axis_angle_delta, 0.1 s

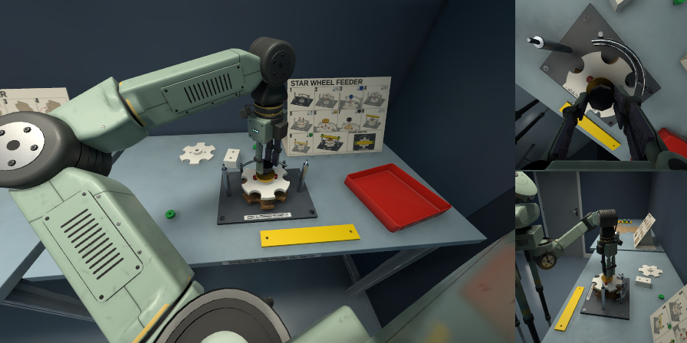R 554 -213 146, 0 0 -100, 41 -91 0, 42. Base. Head -25 43. Camera 231 -35 461, 66 -31 -69, -43 -90 0

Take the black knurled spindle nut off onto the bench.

position: 1.5 -0.6 1.4; rotation: -0.02 -0.01 -1.00 1.5; gripper: 3.3
